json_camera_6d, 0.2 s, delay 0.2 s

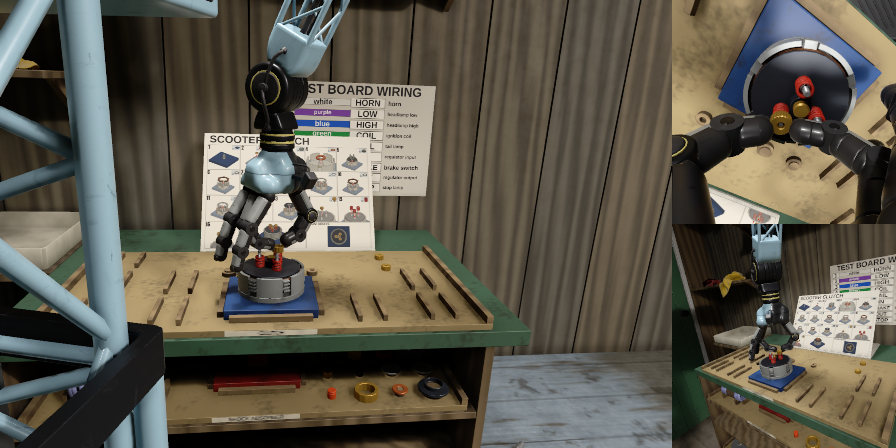R -108 40 900, -4 96 28, -78 14 -60, 13, tips 0 -21 158, 30 95 176, 0 15 160, -30 95 176. Camera 405, 4 -96 -28
{"arm": {"position": [-0.108, 0.040, 0.900], "rotation": [0.619, 0.243, -0.747, -0.784, 0.143, -0.603], "gripper": 0.013, "thumb": [0.000, -0.021, 0.158], "index": [0.030, 0.095, 0.176], "middle": [0.000, 0.015, 0.160], "ring": [-0.030, 0.095, 0.176]}}

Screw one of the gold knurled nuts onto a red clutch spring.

{"arm": {"position": [-0.107, 0.039, 0.901], "rotation": [0.622, 0.243, -0.744, -0.782, 0.145, -0.606], "gripper": 0.022, "thumb": [0.000, -0.024, 0.158], "index": [0.030, 0.110, 0.168], "middle": [0.000, 0.020, 0.160], "ring": [-0.030, 0.109, 0.169]}}
